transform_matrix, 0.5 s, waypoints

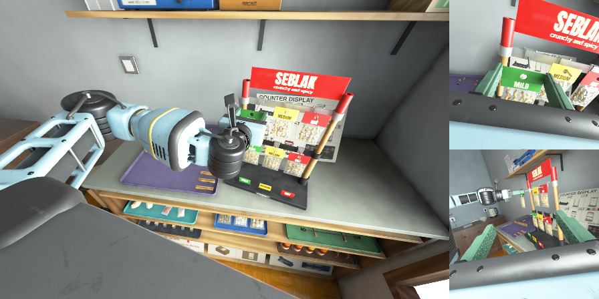R 362 -366 293, 40 90 18, 91 -40 -1, 101. L 532 105 346, 100 -2 -8, -2 -100 1, 69. Base. Head 21 42. Camera 110 30 585, 69 26 -67, 35 -94 0
right matrix: -0.070 0.915 0.398 0.362 -0.171 -0.404 0.899 -0.366 0.983 -0.005 0.185 0.293; gripper: 0.101
left matrix: 0.082 -0.016 0.996 0.532 0.007 -1.000 -0.016 0.105 0.997 0.009 -0.082 0.346; gripper: 0.069
base: 0.000 0.000 0.000
head: 0.362 0.734

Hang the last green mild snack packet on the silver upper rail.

left matrix: -0.015 -0.029 0.999 0.545 -0.013 -0.999 -0.029 0.095 1.000 -0.014 0.014 0.354; gripper: 0.059
